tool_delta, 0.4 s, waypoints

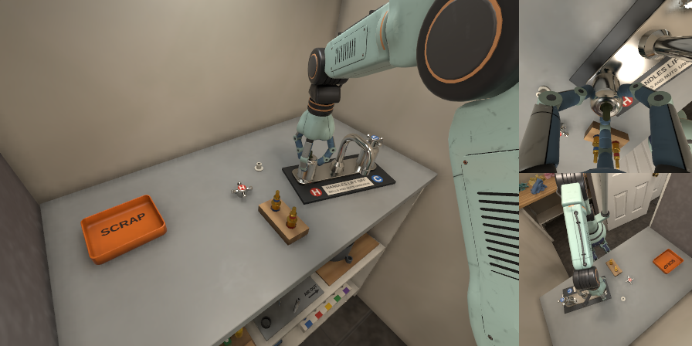R 156 421 560, 0 100 0, 55 0 -84, 43, tips 0 -28 146, 26 15 146, -26 14 146. Base. Camera 490, 3 64 77, 100 -5 0

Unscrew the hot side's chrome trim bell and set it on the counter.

R500500498501500492485t500524489i470483483m533482480
